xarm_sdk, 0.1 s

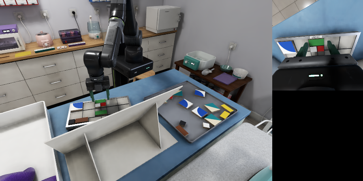R 354 -465 47, 0 0 -100, 44 90 0, 68. Base. Camera 944 -711 541, -62 52 -58, 64 77 1
arm.set_servo_cartesian([353.7, -465.4, 47.4, 180.0, -0.1, 154.1])
arm.set_gripper_position(522)
base.move(0.0, 0.0, 0.0)

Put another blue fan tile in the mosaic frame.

arm.set_servo_cartesian([372.5, -442.1, 58.7, 179.9, -0.1, 156.1])
arm.set_gripper_position(521)
base.move(0.2, 0.1, 0.0)
